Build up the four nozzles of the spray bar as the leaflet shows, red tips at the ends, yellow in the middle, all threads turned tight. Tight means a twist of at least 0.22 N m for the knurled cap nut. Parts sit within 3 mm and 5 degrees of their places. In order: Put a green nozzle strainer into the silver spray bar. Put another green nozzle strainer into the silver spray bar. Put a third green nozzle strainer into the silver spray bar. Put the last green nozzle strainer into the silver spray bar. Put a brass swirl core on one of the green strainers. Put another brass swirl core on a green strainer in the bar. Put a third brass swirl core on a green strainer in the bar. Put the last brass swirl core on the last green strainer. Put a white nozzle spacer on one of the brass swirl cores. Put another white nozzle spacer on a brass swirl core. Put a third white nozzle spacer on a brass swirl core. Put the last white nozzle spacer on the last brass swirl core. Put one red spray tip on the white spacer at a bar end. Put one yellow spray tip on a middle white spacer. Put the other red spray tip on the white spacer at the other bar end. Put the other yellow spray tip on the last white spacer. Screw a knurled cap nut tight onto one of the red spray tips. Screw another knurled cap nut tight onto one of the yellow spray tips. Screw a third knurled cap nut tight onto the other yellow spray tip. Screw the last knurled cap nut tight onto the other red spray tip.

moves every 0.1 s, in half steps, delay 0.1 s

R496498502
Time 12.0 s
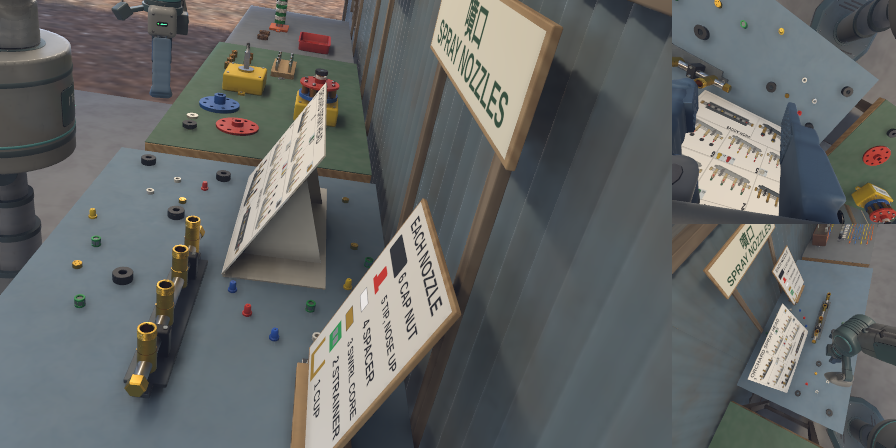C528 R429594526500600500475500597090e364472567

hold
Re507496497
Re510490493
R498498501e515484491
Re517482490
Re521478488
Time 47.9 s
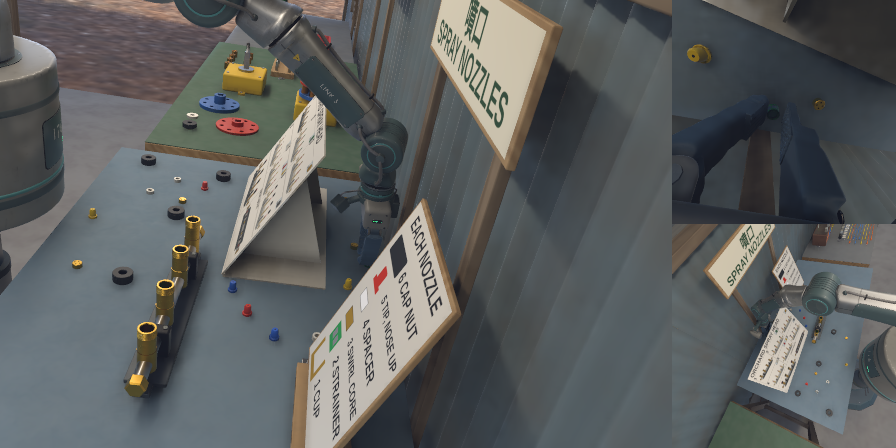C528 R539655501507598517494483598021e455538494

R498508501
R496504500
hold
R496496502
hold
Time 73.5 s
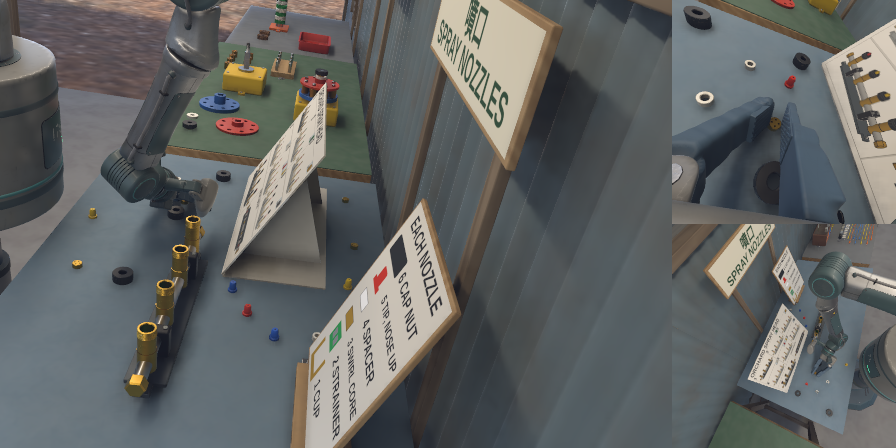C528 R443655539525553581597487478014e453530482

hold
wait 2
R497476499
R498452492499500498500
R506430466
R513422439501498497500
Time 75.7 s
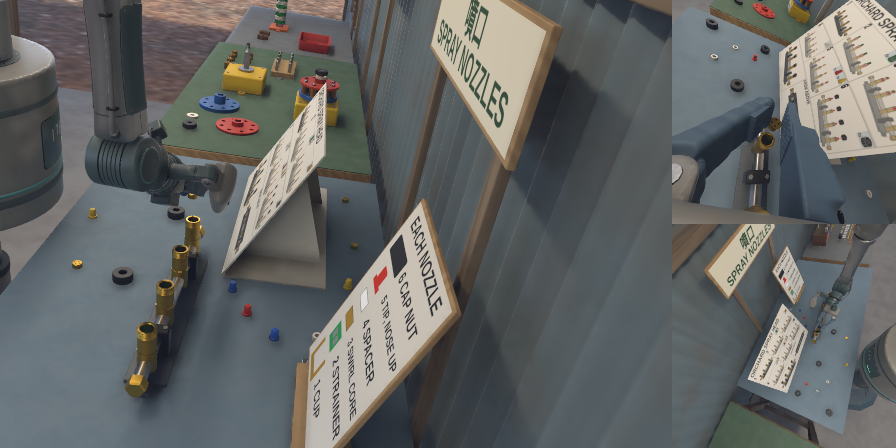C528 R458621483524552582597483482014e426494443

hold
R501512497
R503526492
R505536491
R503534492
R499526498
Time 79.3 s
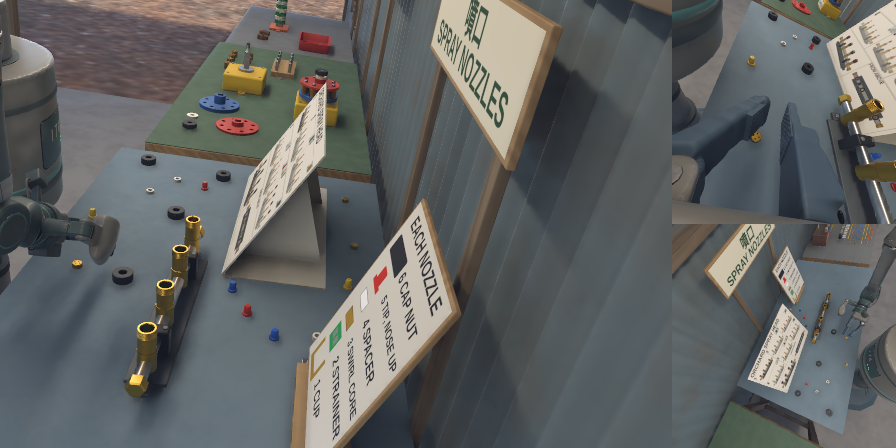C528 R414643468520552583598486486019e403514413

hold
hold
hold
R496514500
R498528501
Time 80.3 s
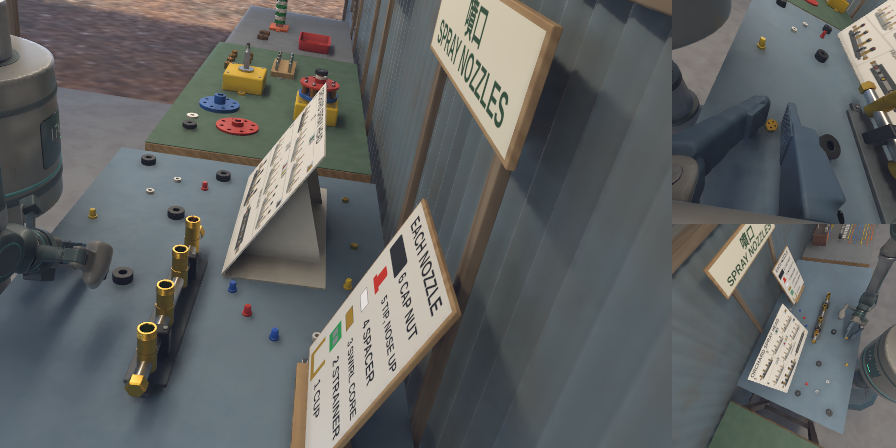C528 R412654468519553583598487486019e403525410

R498508501500500500500
R498504501
hold
hold
R498498501
R498496501
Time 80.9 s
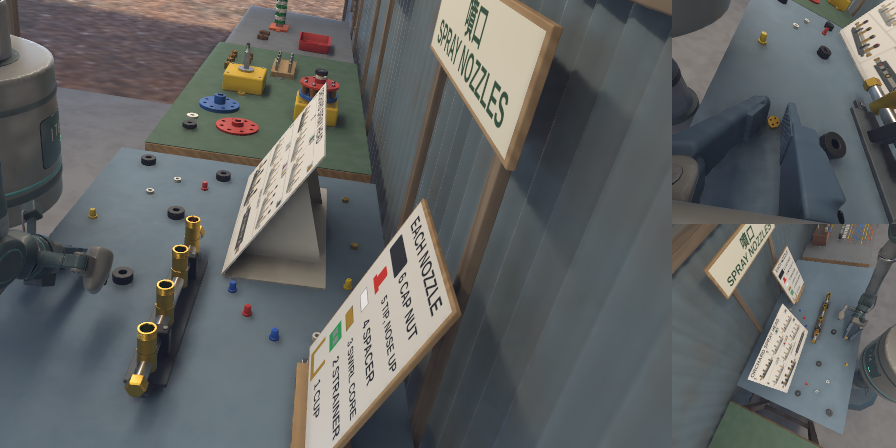C528 R412656468518553583598487486019e403527410

R498494501
hold
hold
hold
R499498503500500500492
hold
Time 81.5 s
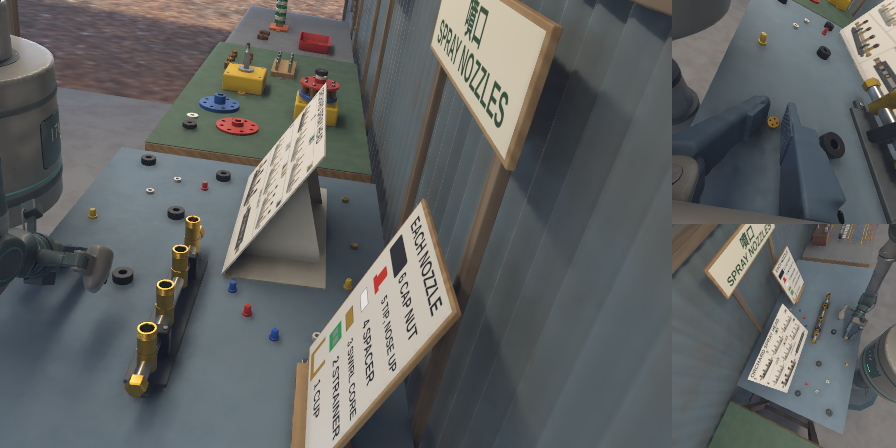C528 R412655468518553583598487487019e403526410

hold
R496498502500500500495
hold
hold
R498498501
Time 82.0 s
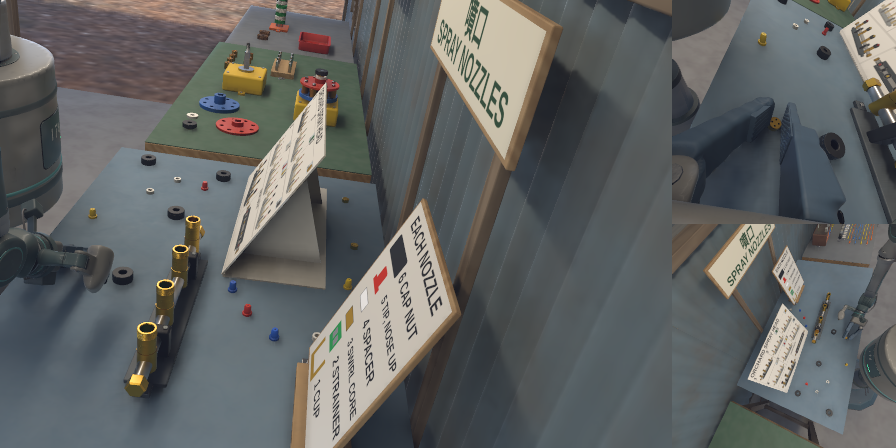C528 R412655468518553583598487487014e403526410

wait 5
R499500503
hold
hold
R501480502
R504460500
R522436496499502498500
R542424491
R563422488501504497500
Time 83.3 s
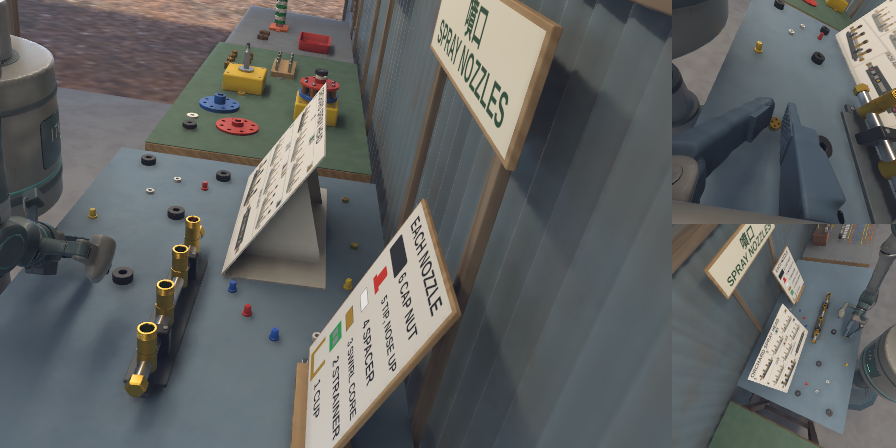C528 R414648467519553582598487486014e404519412

R573428486501504497500
R581434485503506497500
R585436483503506497500
R587440484500506496500
R586442482500506496500
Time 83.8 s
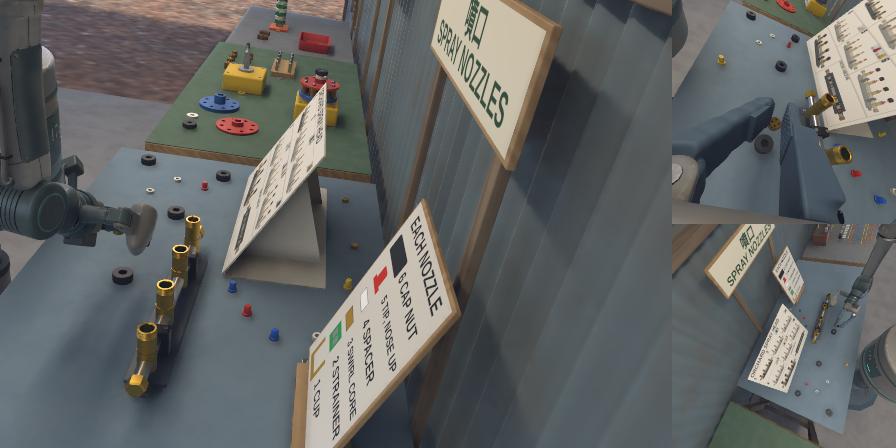C528 R434631463523553582597486483014e411503422

R587448484
R585458483501504497500
R568480486501504497500
R544500491501504497500
R518508496
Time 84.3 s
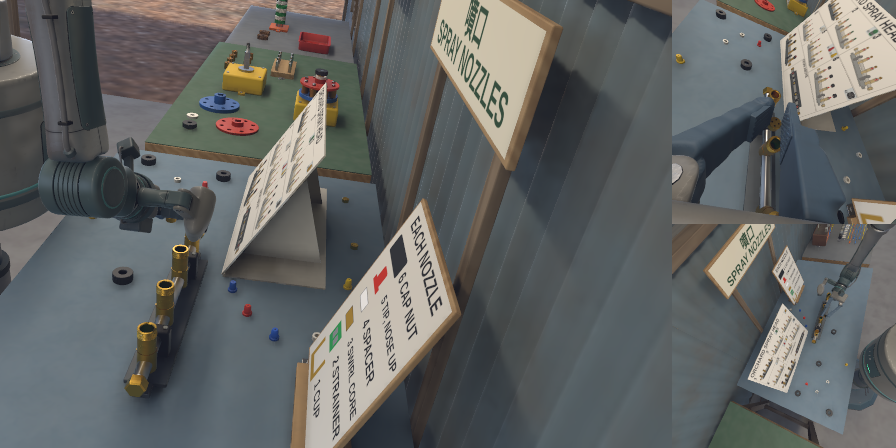C528 R456620459526552581597484480014e417496431

R504502500
hold
hold
R500512496
R502526490
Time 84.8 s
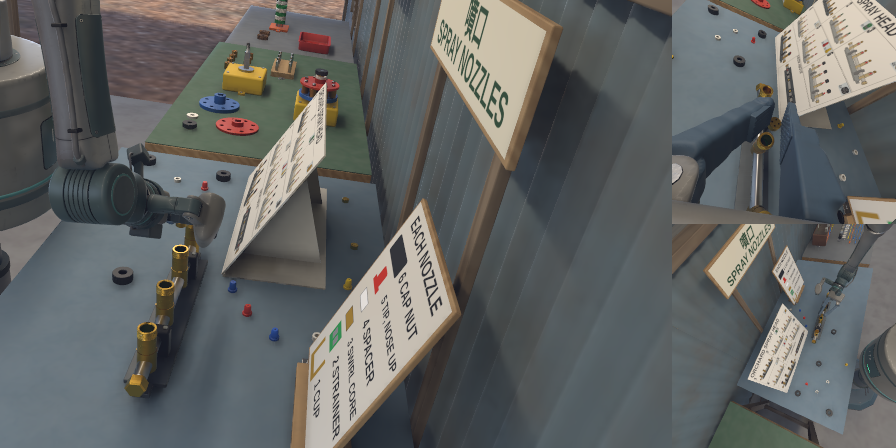C528 R458621458527552581596483478014e418498431

R502536490
R500534496
R499528498
R498518501
R498512501
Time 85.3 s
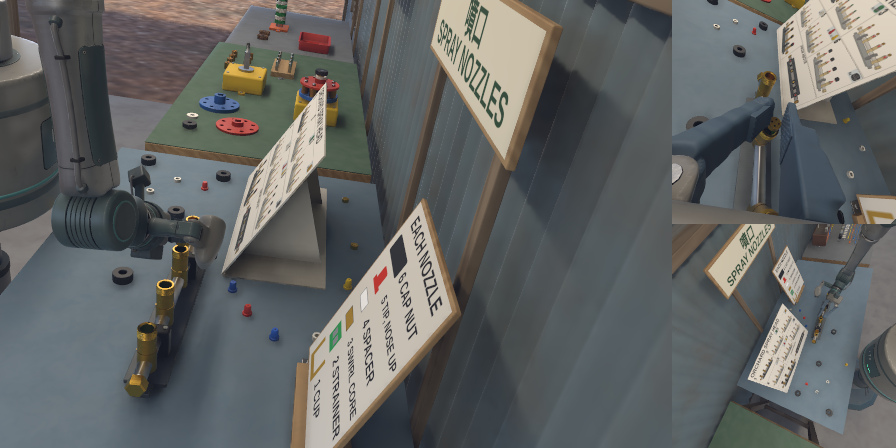C528 R459629456527552581596483479014e419506428

R498508501
R498506501
hold
hold
R498502501500500500510
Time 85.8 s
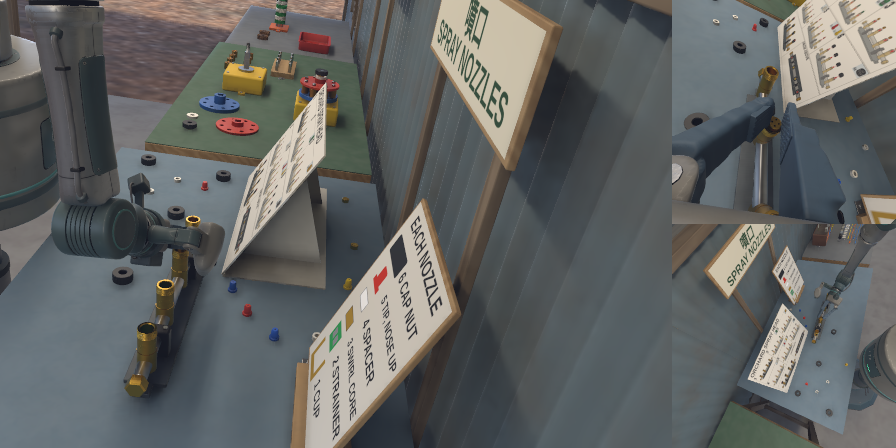C528 R459631456527552581596483478014e420508427

R498502501500500500505
hold
hold
hold
hold
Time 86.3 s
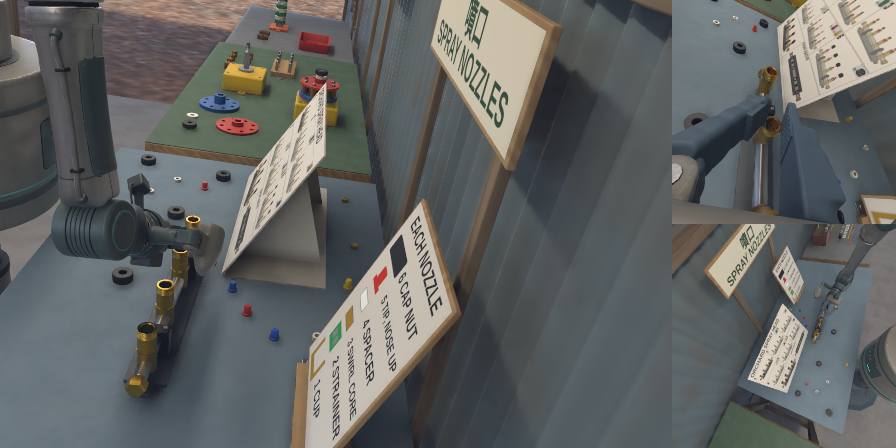C528 R459631456527551582596483478019e420508427

R499488503
R501472502
R499450503
R496438502
R495442503
R495456503
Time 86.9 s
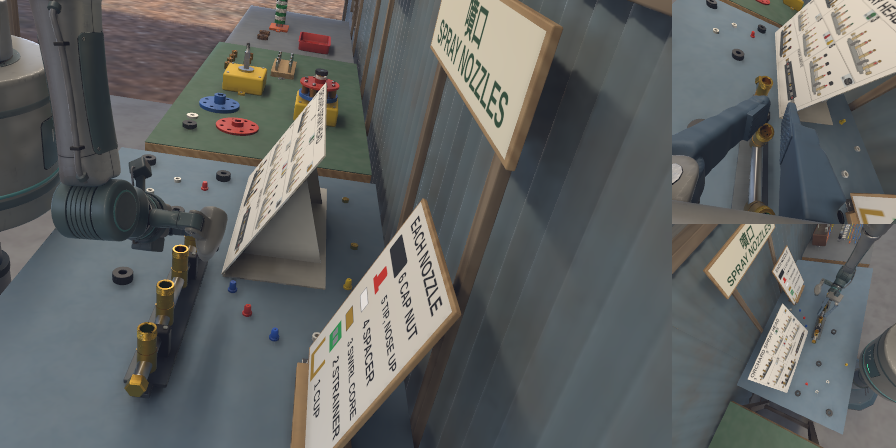C528 R460623456527552581596483478019e418501429

R496476502500500500500
R498488501
hold
R496498502
hold
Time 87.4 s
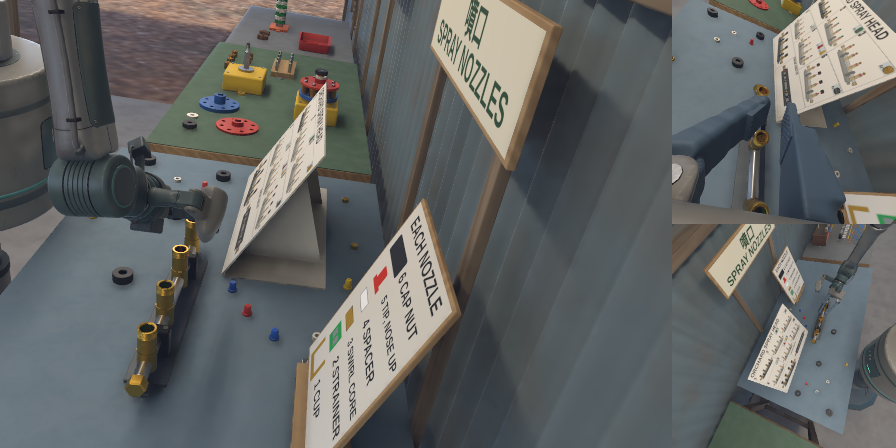C528 R459617456528552581596483478019e417496431

hold
B501496500
B505484500
B511469500
B515457500
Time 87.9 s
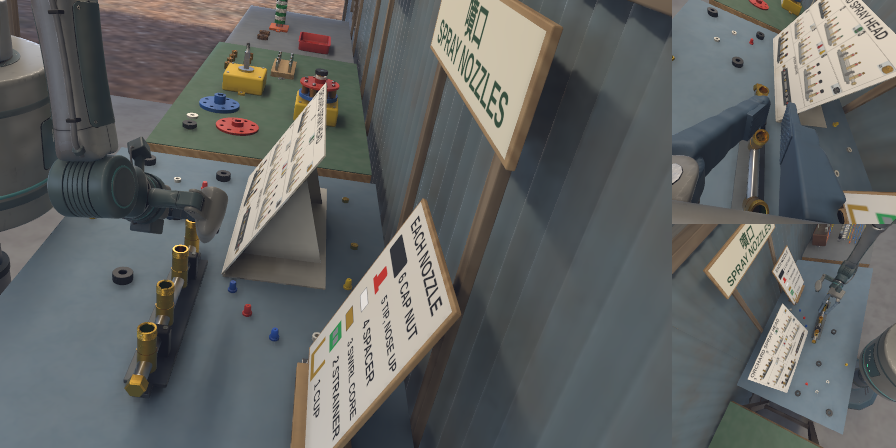C528 R460617455528552581596483478019e418496429

B515454500
B513460501
B509473501
hold
hold
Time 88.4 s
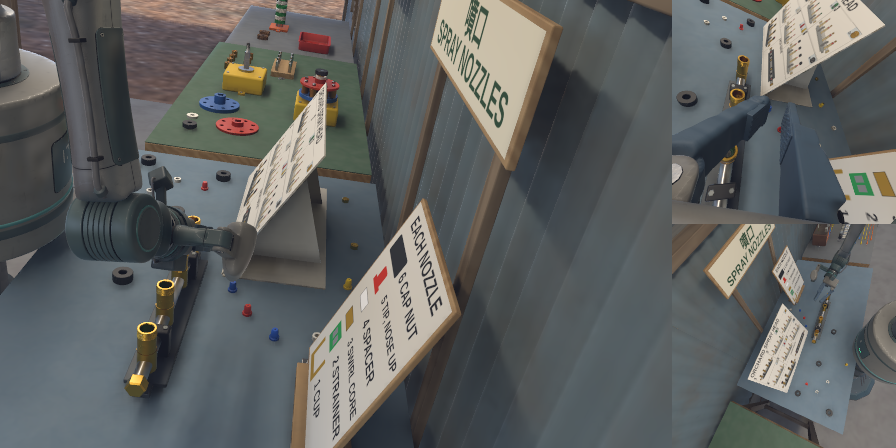C528 R472618436527552581596483478019e429496412

hold
hold
hold
hold
hold
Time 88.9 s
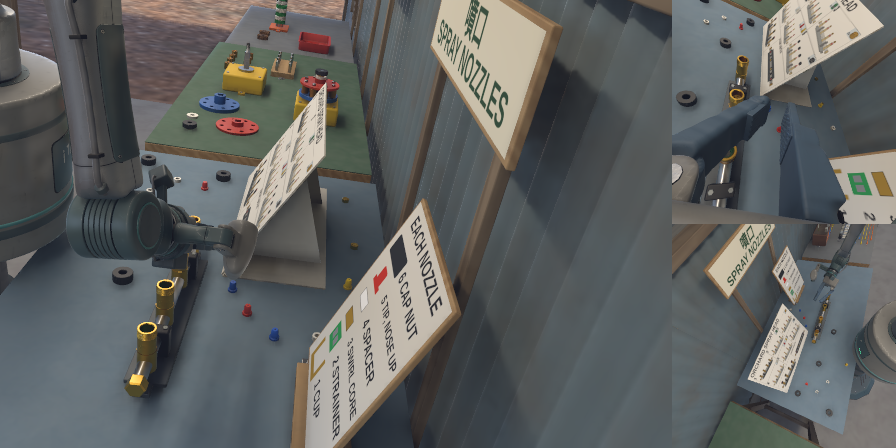C528 R472618437527552581596483478019e430496411

hold
R496470502496492500509
R496440500491482500500
R495404503483470497500
R495384509479462497500
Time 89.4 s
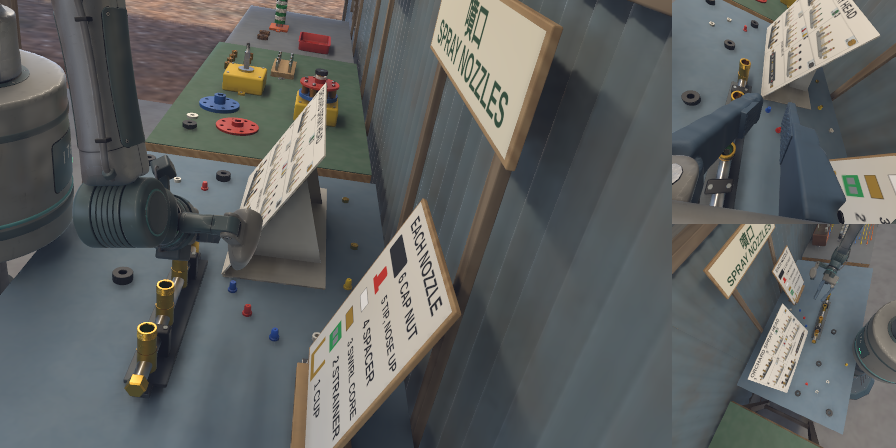C528 R472612437523554581597482484028e429491414

R505372520475456494500
R517378532474452492500
R534398550473448490500
R550422569474448488500
R562450586475446485500
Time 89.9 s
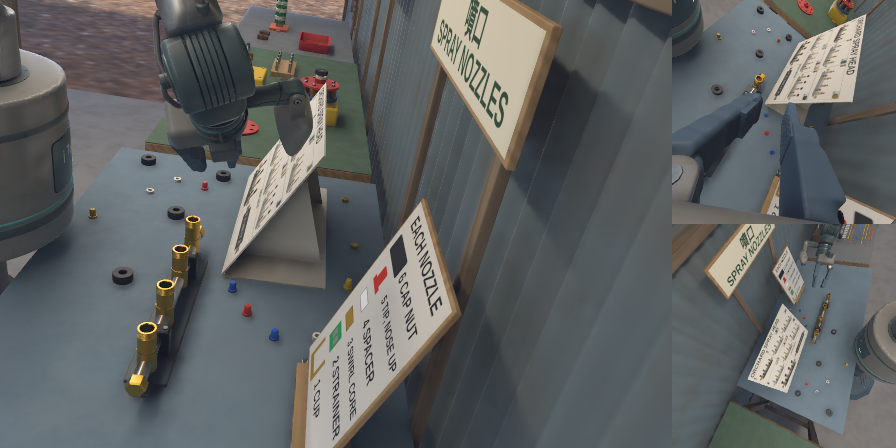C528 R475584443497571571594478526028e425468436

R568474594476446480500
R575496600476444478500
R577506603479442474500
R579512604482440471500
R581512604484442470500
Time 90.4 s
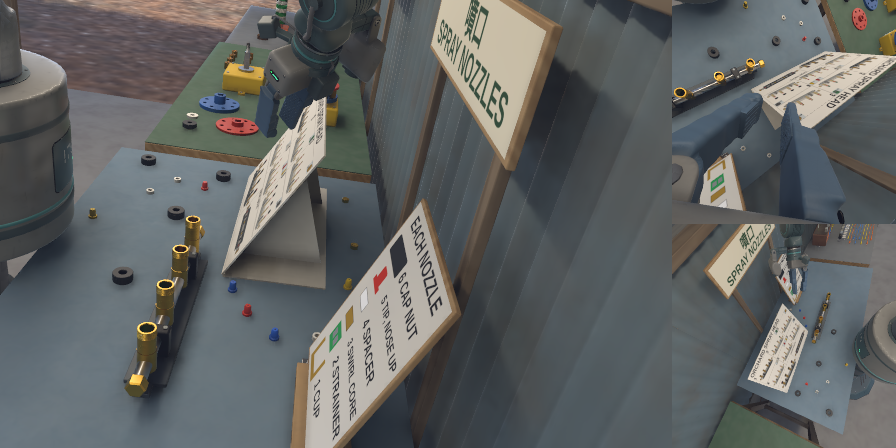C528 R494578466481586547565475572028e433465458

R581514604488442468500
R582514605491444467500
R582518605493444466500
R581522604496446467500
R579538600500448467500
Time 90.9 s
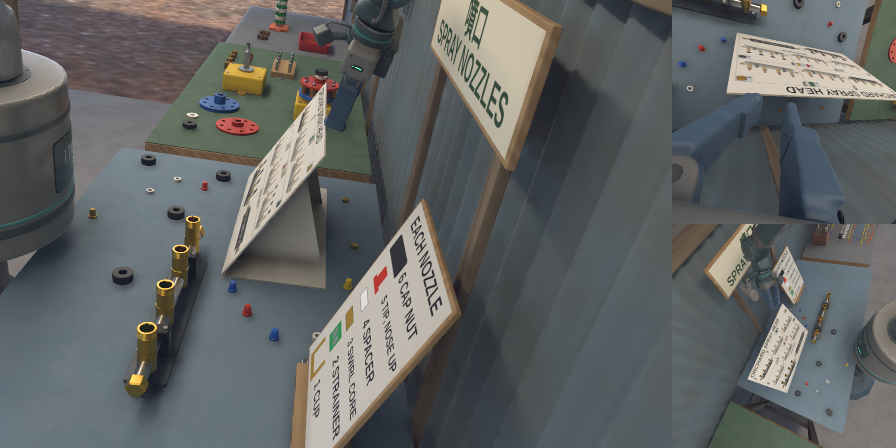C528 R516582493486595527513474596028e442471477

R574556593504450470500
R559574576505456473500
R543584555506464475500
R526580532506472480500
R514568516507478486500
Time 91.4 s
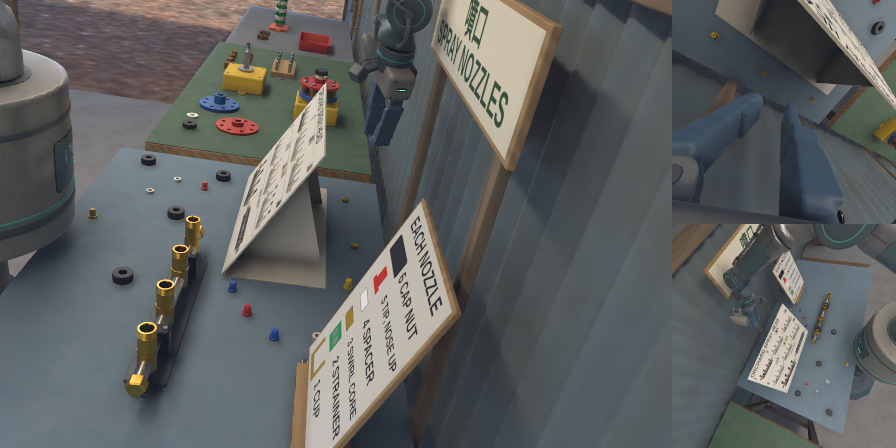C528 R533597515498597525466476591028e452485489

R504550505507486490500
R500536500503492492500
R497518499502496495500
hold
hold
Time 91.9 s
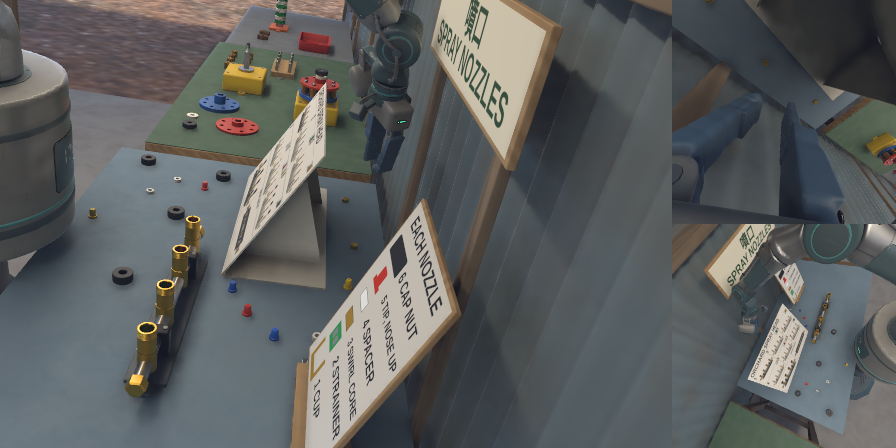C528 R535610518503596528453476585028e456492490

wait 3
R497496499
hold
hold
R497498499
hold
R497500499
R497512499
R497528499
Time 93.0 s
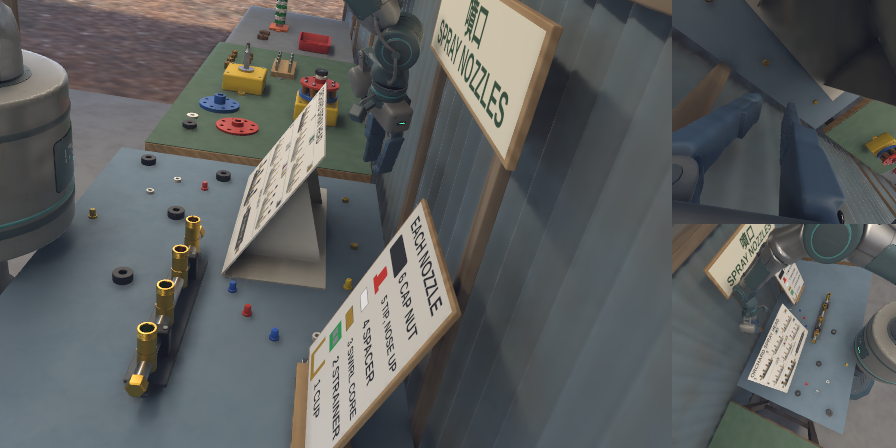C528 R535610517503596529453476585028e456492490

R498550501
R500566500
R500574500
R497574499
R496572500
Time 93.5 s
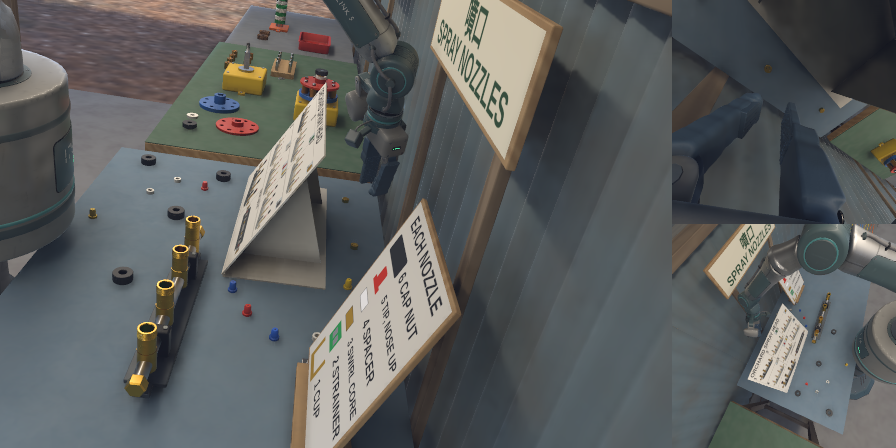C528 R535623517503596529453476585028e460501490

R497572499
R500572500
R498572501
R496558502
R496542500
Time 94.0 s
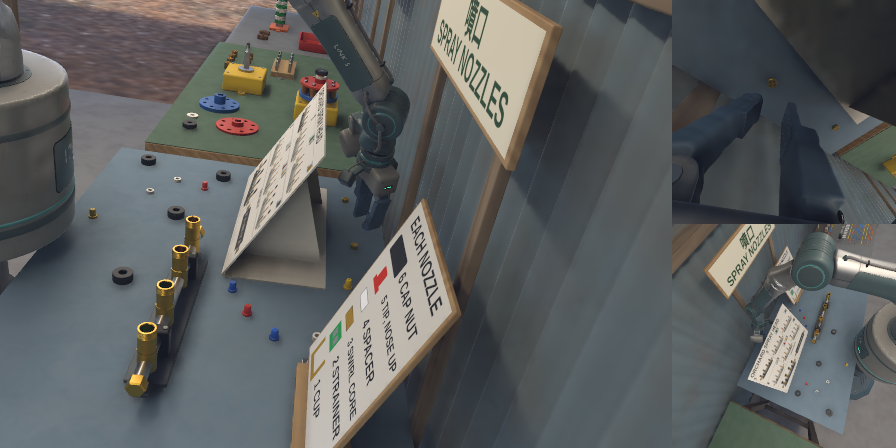C528 R535643517502596529453476585028e464515491

R497520499
R497506499
hold
hold
R498510501500500500491
